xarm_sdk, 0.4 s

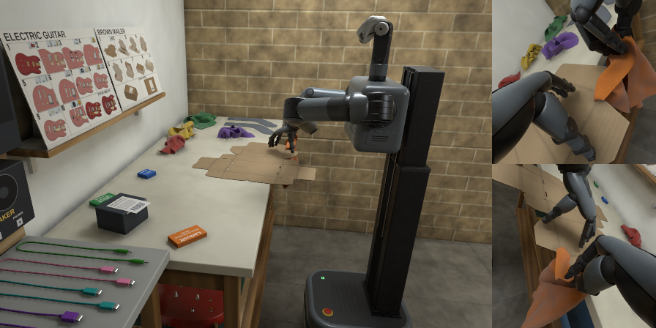R 331 -456 900, -1 0 -100, 73 68 0, 0, tips 9 43 122, 23 46 123, 6 55 127, -13 47 121. L 383 -330 873, 4 -3 -100, -77 63 -5, 96, tips 17 12 122, 29 -105 124, 6 -106 125, -18 -106 121. Base. Camera 400 1431 1465, 9 -93 -37, -99 -10 2
right.set_servo_cartesian([330.8, -455.8, 900.0, -179.8, -0.3, 132.8])
right.set_gripper_position(0)
right.move_thumb(9.1, 43.0, 122.1)
right.move_index(23.3, 45.5, 123.2)
right.move_middle(5.6, 54.9, 126.8)
right.move_ring(-12.6, 47.3, 121.1)
left.set_servo_cartesian([382.6, -330.4, 873.1, -177.3, -0.1, -129.2])
left.set_gripper_position(850)
left.move_thumb(16.9, 12.5, 122.0)
left.move_index(29.0, -105.2, 123.8)
left.move_middle(5.6, -106.2, 124.8)
left.move_ring(-17.9, -105.6, 120.6)
base.move(0.0, 0.0, 0.0)

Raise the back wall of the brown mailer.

right.set_servo_cartesian([330.8, -456.0, 899.9, -179.6, -0.7, 132.8])
right.set_gripper_position(3)
right.move_thumb(22.1, 75.4, 104.6)
right.move_index(21.8, 27.4, 114.2)
right.move_middle(5.6, 38.8, 118.3)
right.move_ring(-13.1, 47.9, 121.1)
left.set_servo_cartesian([384.4, -334.6, 839.1, -173.2, -0.2, -129.2])
left.set_gripper_position(704)
left.move_thumb(16.9, 7.1, 124.0)
left.move_index(28.7, -98.9, 125.0)
left.move_middle(5.6, -99.1, 124.5)
left.move_ring(-17.4, -100.0, 120.6)
